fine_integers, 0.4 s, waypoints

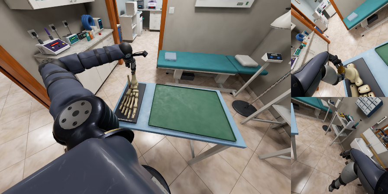R 383 -492 285, 0 0 -100, 99 -17 0, 96, tips 15 -12 123, 21 106 124, 4 106 125, -13 107 122, -28 104 102. L 421 595 190, -1 0 -100, -64 -77 1, 21, tips 15 -29 124, 24 -66 125, 7 -65 125, -10 -40 58, -21 -40 52. Base. Head 51 48. Camera 100 61 591, 43 52 -74, 77 -63 0
38253,-49249,28506,-24025,-20229,-60,9600,1494,-1206,12306,2111,10566,12424,395,10633,12532,-1254,10669,12162,-2815,10436,10223,42061,59478,19046,29535,-10612,-204,2124,1522,-2946,12420,2409,-6620,12536,663,-6521,12494,-967,-4013,5755,-2088,-3966,5209,0,0,0,8837,8307

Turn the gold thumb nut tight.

38292,-49269,28473,-23854,-20448,-53,9600,1492,-1200,12307,2112,10562,12425,393,10631,12533,-1256,10666,12164,-2816,10434,10224,42240,59508,19064,23685,-20553,0,713,1688,-4513,11991,2277,-5705,12305,606,-5875,12237,-1016,-4105,5677,-2121,-4097,5087,-1,1,-3,8670,8313
